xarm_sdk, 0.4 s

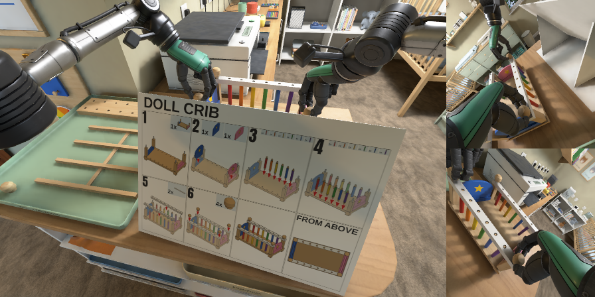R 615 -96 156, -1 0 -100, 96 26 -1, 19, tips 14 30 123, 25 63 124, 6 65 124, -10 41 57, -21 40 52. L 644 191 158, 2 0 -100, 2 100 0, 21, tips 15 -28 124, 23 -64 125, 7 -64 125, -10 -43 56, -22 -42 51. Base. Head 11 34. Camera 172 17 454, 68 16 -71, 19 -98 -4
right.set_servo_cartesian([615.4, -96.2, 155.7, -179.5, -0.1, 105.3])
right.set_gripper_position(165)
right.move_thumb(13.7, 30.3, 123.4)
right.move_index(24.6, 62.9, 124.3)
right.move_middle(6.1, 65.1, 124.4)
right.move_ring(-9.8, 41.4, 57.1)
right.move_little(-21.4, 40.3, 51.7)
left.set_servo_cartesian([644.4, 191.3, 157.9, -179.8, 1.0, 178.9])
left.set_gripper_position(183)
left.move_thumb(15.2, -28.1, 124.2)
left.move_index(23.5, -63.7, 125.4)
left.move_middle(6.8, -63.7, 125.0)
left.move_ring(-10.1, -43.4, 55.6)
left.move_little(-22.0, -41.8, 50.6)
base.move(0.0, 0.0, 0.0)
head.move(11.4, 34.3)

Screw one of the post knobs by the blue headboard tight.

right.set_servo_cartesian([616.7, -94.5, 156.2, -179.5, 0.1, 86.4])
right.set_gripper_position(34)
right.move_thumb(19.5, 61.2, 110.4)
right.move_index(21.6, 48.4, 119.3)
right.move_middle(5.2, 49.1, 117.4)
right.move_ring(-9.8, 41.9, 56.6)
right.move_little(-21.5, 41.4, 50.7)
left.set_servo_cartesian([644.2, 191.3, 158.1, -179.8, 1.0, 178.8])
left.set_gripper_position(47)
left.move_thumb(16.4, -42.7, 120.2)
left.move_index(22.3, -56.8, 123.4)
left.move_middle(6.8, -58.7, 123.1)
left.move_ring(-10.4, -43.0, 55.7)
left.move_little(-21.5, -41.6, 50.9)
base.move(0.0, -0.1, 0.0)
